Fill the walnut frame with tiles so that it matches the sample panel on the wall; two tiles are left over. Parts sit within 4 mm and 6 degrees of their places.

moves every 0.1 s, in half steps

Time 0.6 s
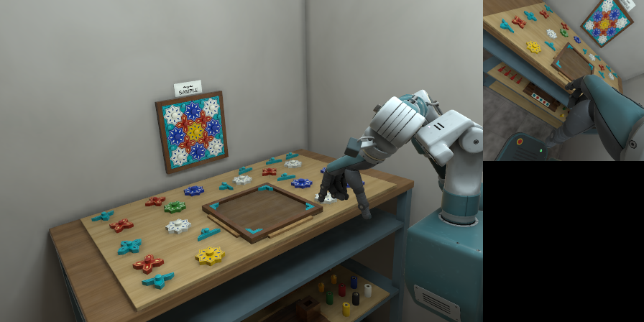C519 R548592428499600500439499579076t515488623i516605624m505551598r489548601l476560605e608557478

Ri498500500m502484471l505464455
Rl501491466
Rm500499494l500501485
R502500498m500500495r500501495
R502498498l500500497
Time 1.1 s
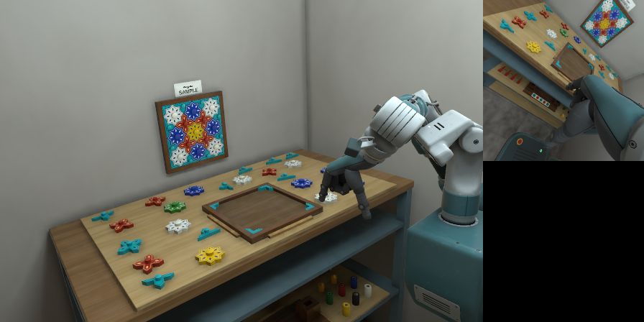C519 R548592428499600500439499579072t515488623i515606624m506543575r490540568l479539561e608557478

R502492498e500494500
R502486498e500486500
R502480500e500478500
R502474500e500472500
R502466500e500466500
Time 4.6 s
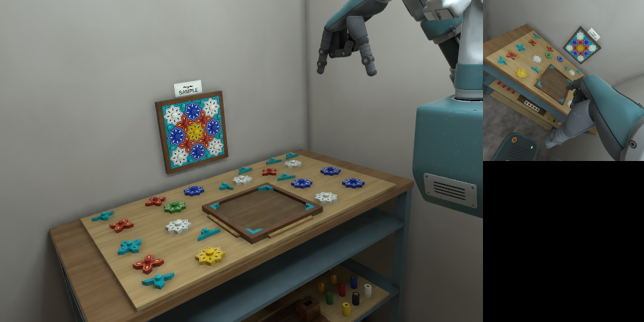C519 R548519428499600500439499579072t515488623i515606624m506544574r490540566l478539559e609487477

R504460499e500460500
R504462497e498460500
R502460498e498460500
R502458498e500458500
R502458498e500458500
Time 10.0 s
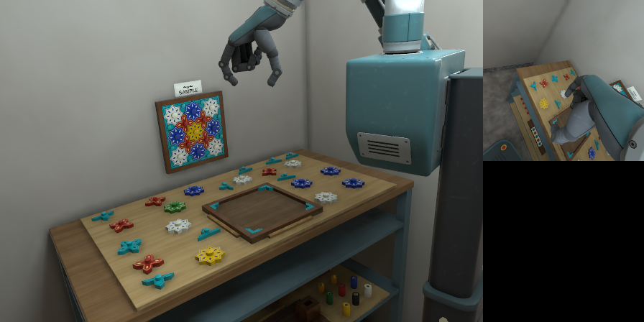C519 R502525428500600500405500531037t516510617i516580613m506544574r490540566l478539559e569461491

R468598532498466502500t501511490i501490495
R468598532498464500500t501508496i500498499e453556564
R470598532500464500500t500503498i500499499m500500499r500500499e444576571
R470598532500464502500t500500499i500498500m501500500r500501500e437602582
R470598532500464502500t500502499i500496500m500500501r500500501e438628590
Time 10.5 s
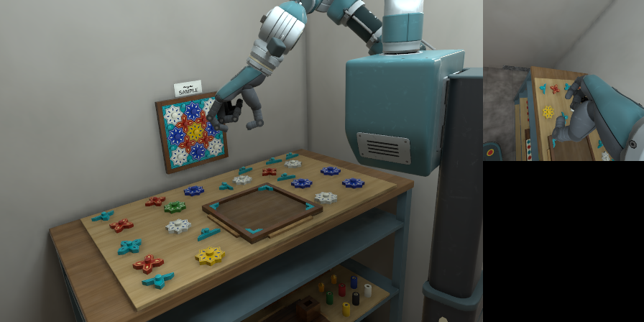C519 R493552437500600500400500498023t516520606i517572607m506544574r490540566l478539559e555479509

R468598532500466502500m500500501r500500501e453628580
R470598532500466500500t500503500
R471598528500466500500t500501500i500499499r500500499
R469598528498466502500t501503500i501496499m500500498r500500498l501501499
R467598530498464502500t500499500i500500501m500500499r499500500l501500500e496572531
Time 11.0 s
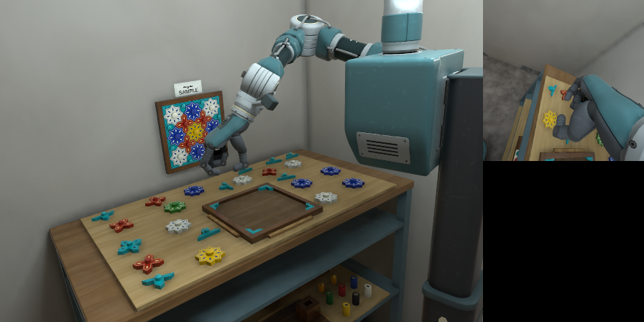C519 R485576445500600500405500469018t516523606i517569607m506544574r490540566l478539559e547507525

R468598534500464500500t500502500i500498500r500500499e494562519
R468596532500466500500t500501500i499502500m500500501r500500501l500500501e494564515
R469598530500466500500e491568509
R469598530500464500500e491572505
R469596530498464502500e492586503
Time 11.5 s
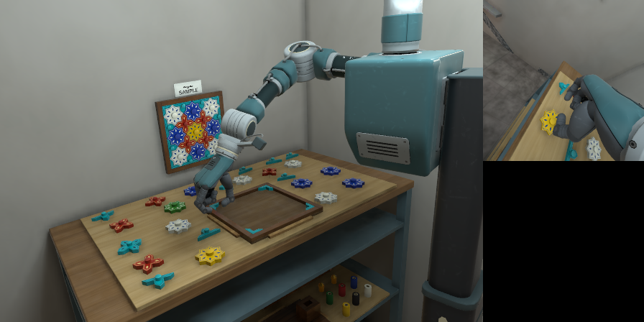C519 R477603454501600500420501439016t517525606i517569607m506543574r490540566l479539560e545525528

R470596532498464502500
R471592530500464502500
R475584525500464502500
R482568516500466502500
R489550509500472502500
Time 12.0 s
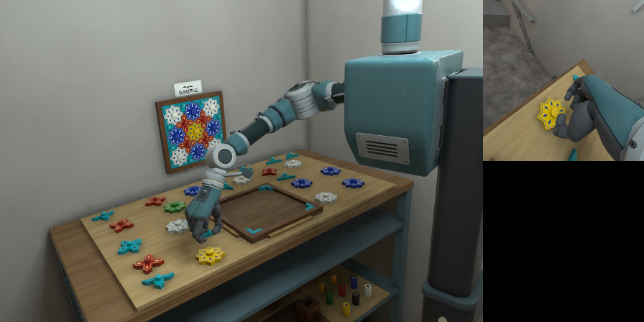C519 R468629463501600500446500416017t517525606i517569607m506543574r490540566l479539560e545554525

R496526502500484502500
R500508500
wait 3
R502500498
hold
R504500498
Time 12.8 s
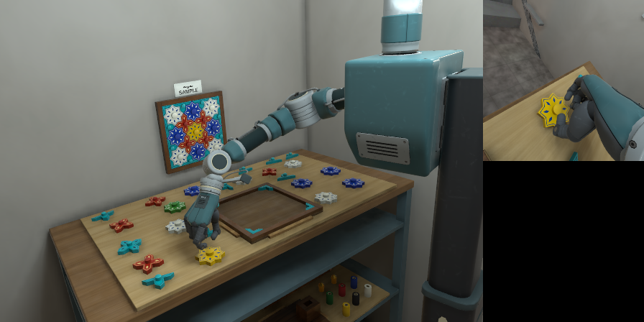C519 R468633464500600500452500412017t517525606i517569607m506543574r490540566l479539560e545558523

hold
hold
hold
R496516498500510500500
R492530499502520500500
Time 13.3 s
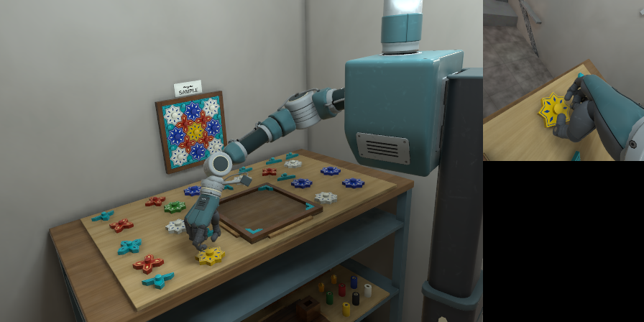C519 R467635464500600500448500415017t517525606i517569607m506543574r490540566l479539560e545558523

R496530497502524500500e501516494
R500520496500522500500t500502500i500498500
R502516498500514500500t500501500i500499500
R500514500t501504499i501496499m500500498r500500498l500500498
R502510498t500499500i500500501m499500500r500500499l501500500
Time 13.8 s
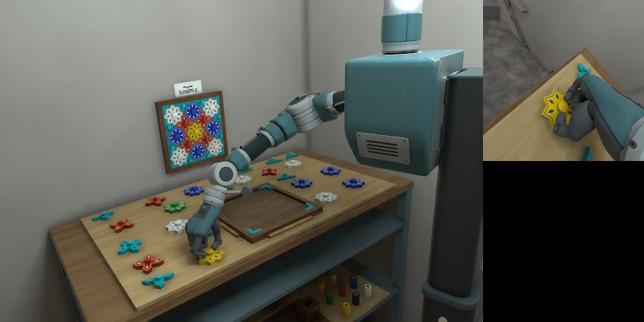C519 R466640464500600500437500422014t517527606i517567607m506544574r490540566l479539559e545561522

R502504498t500502500i500497500m500500499l500500499
Rt500500501i500499501m500500501r500500501l500500501
Rt500501500i500498500
Rt501503499i501496499m500500499r500500498l500500499
Rt501507498i501493497m500500497r500500497l501500497
Rt501507498i501493497m500500497r500500497
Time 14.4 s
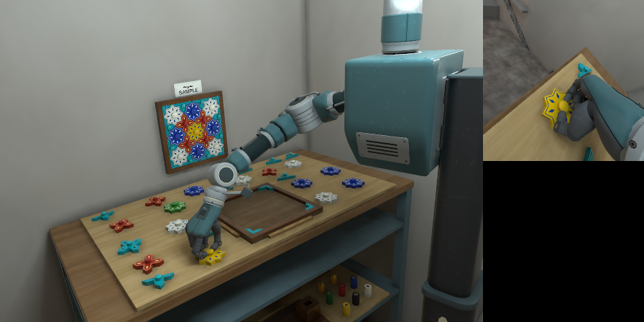C519 R466641464500600500438500422008t518530605i518563607m506543571r490540563l479539557e545561522

R502496498t501507498i501494498m500500497r500500497l501501497
R502484498i501494498m500500497r500500497
R502472498i501493497m500500497r500500497l500500498
R502464502t500507497i501492497m500500497r500500497l500500498
R507460509500504500500m500500497l500500498
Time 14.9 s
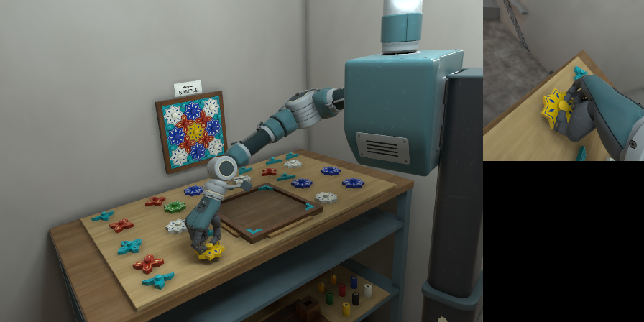C519 R467636464500600500437500422008t518531606i518563607m506543567r490540560l479540554e545558524

R517462526500506500500
R530464547500508500500m500500497r500501498l500501498e532464547
R542474567500510500500e545468555
R552484578500510500500e564478561
R556494584500508500500m500502499r499501499l500501499e571490558
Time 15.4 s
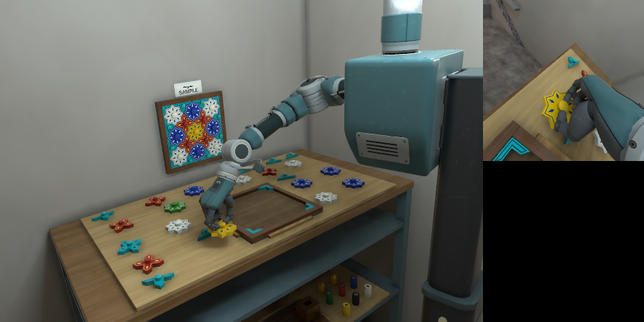C519 R477628481500600500431500428008t518531606i518563608m506544563r490541557l478541551e556550537

R554498584500508500500e573494552
R552500584500510500500e574498546
R552500584500510498500r500502499e573498540
R554500582500510498500e575496535
R554500582500508500500e576498531
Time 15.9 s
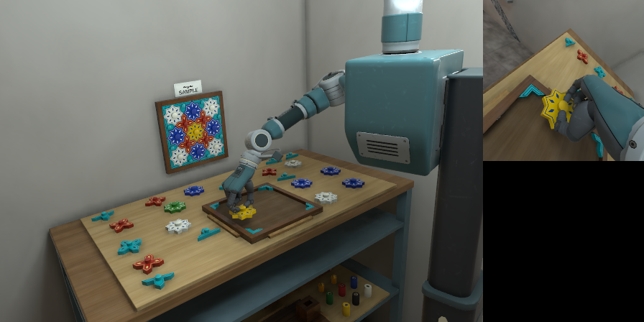C519 R492628504500600500425499434008t518531606i518563608m506545563r490543556l478542551e576548549

R552500584502508500500
R552500580500510500500
R547504573500510500500
R540512562500508498500
R527516541500508498500e531502504
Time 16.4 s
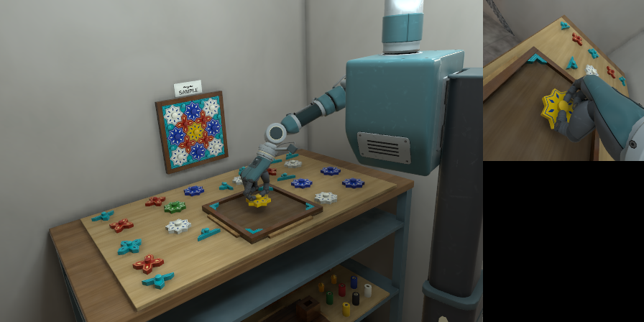C519 R504630525500600499419499441008t518531606i518563608m506545563r490543556l478542551e595549554

R515518522502508500500e512504501
R505512507502504500500e504504500
hold
hold
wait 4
R500496496
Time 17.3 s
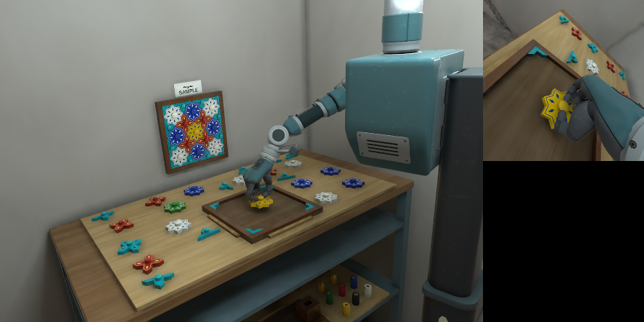C519 R505632527500600500418500443008t518531606i518563608m506545563r490543556l478542551e597549554

hold
R500498496
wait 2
R498504500496500500500
R497510504492500499500
R498516502
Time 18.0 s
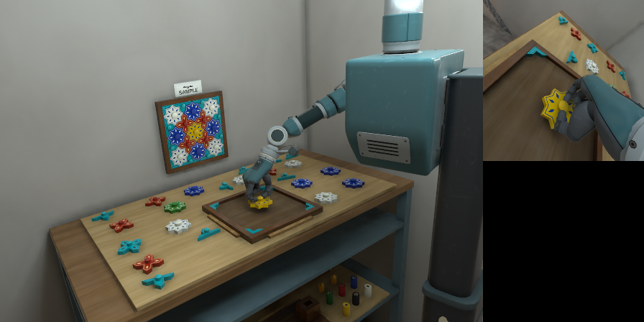C519 R505634527500600497418498443008t518531606i518563608m506545563r490543556l478542551e597551554

R498518498
R500516496
R500514498
R502512498
R502510498
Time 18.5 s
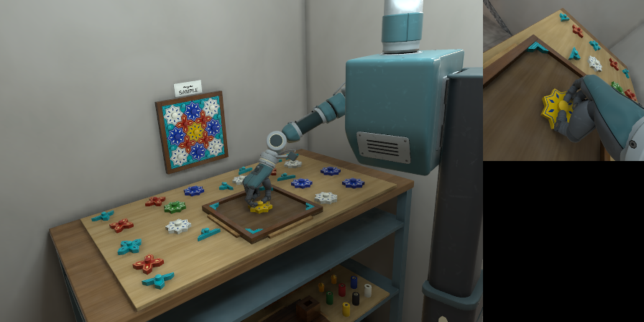C519 R505638528500600496418498443008t518531606i518563608m506545563r490543556l478542551e596555553

hold
R500500496
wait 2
E498501
E484506
E456515
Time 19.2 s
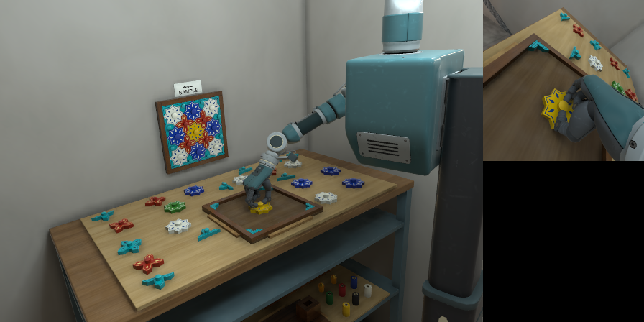C519 R505639528500600496418498443008t518531606i518563608m506545563r490543556l478542551e596555553

E422526
E391537
E368544
E358548
E362547
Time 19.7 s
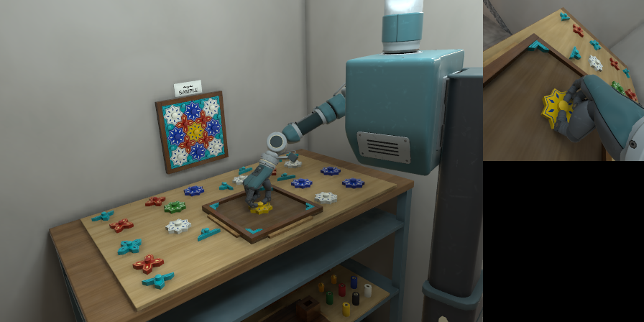C519 R505639528500600496418498443008t518531606i518563608m506545563r490543556l478542551e596555553

E380541
E409531
E445519
hold
hold
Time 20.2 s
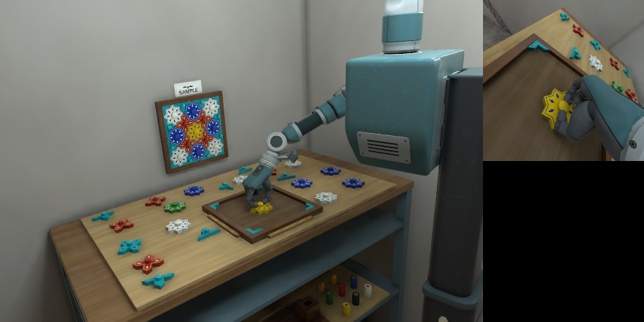C519 R505639528500600496418498443008t518531606i518563608m506545563r490543556l478542551e596555553

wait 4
Rt500505498i501494497
R499498497t500502499i500498499
Rt500499500i500501500
R499496497t500498500i500501500
R501482498t500497500i500502500
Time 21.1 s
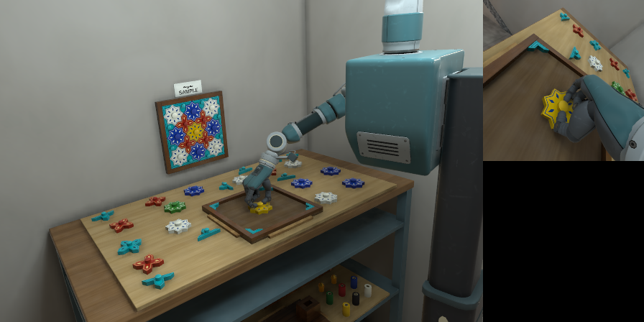C519 R504638528500600496418498443011t517529606i518565608m506545563r490543556l478542551e596555553

R503468499t500497500
R508462506500506500500i500503500m500500501r500499501l500500501
R519466517500512500500t500498500m500499505r500498504l500499504
R532474533501522498500t499498500i499503500m500498507l501497504e544470510
R547484548501530498500m500498508r500499506l500499504e553466509
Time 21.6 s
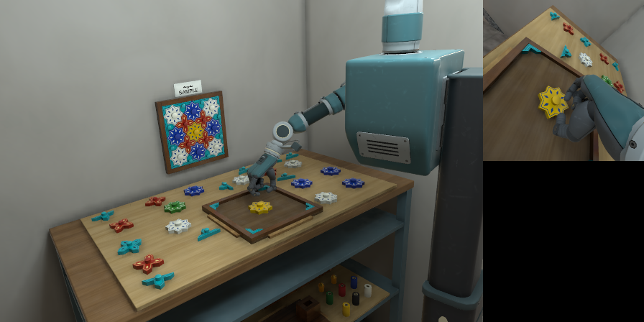C519 R510630534500600497412498453016t517526606i517569608m506544569r490541560l478540554e603549555

R556490563503534499500m500500506r500499505l500500502
R562496569503536499500m500500504r500499504l500500502
R564498570501536498500r500500502
R565500568501534498500m500500501r500500502l501500502
R564500570503534499500r500500502e562486491
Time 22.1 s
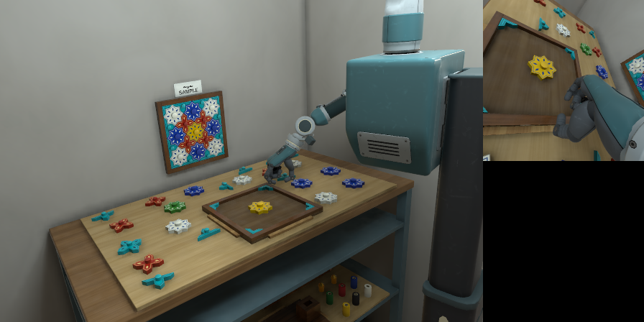C519 R525629551500600497402499481016t517525606i517569608m506543574r490540565l478540557e621543555

R564500570503534499500l500500502e558482490
R564500570503534499500l500500501
R562502569503534499500
R560510564503534499500l501499501
R552518557503534499500
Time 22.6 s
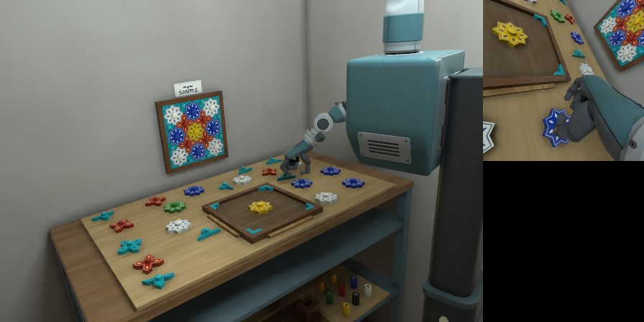C519 R544631572499600499401499516017t517525606i517569608m506543574r490540566l479539559e636541552

R538528540503530499500
R520528519503526499500
R508518506
R501506498500504500500
hold
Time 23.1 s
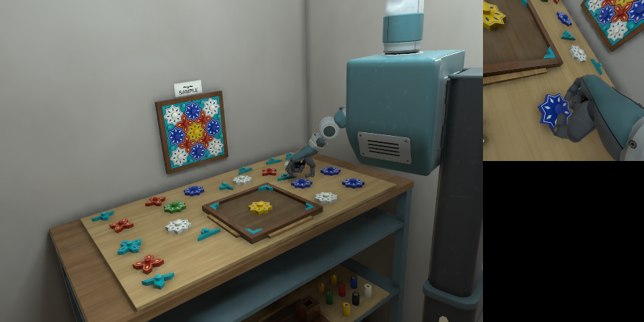C519 R548636577499600499405499530017t517525606i517569608m506543574r490540566l479539560e637542551

R500498496
R500500496
R500510494503500499500
R502522494t501503500i501497499
R502524494t500502500i500498499
R500518496t501504499i501496498m500500498r500500498l500501498
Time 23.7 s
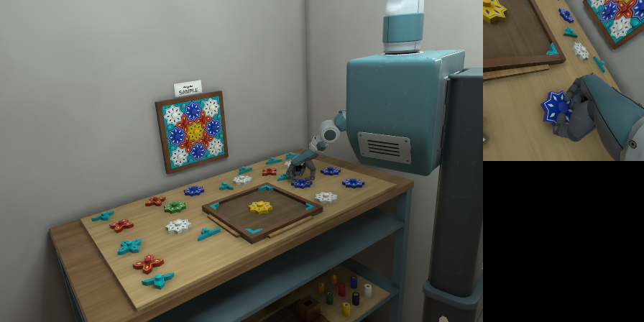C519 R548640577500600500405500530014t517527606i517567607m506543574r490540566l479539560e636544551

Rt500499500i500500501m500500501r500501500l500501500
Rt500501500i500498500m500500499r500500499l500500499
Rt500504499i500496499m500500497r500500497l500500498
Rt501507498i501493498r500500497
R500500496t501507498i501494498m500500497r500500497l501500497
